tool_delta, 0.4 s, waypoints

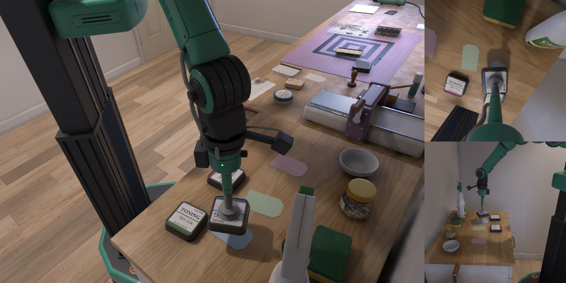R -6 463 343, 0 100 0, -18 0 -98, 0. Camera 532, -5 64 77, 100 8 0

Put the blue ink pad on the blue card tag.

R505500545500500500500
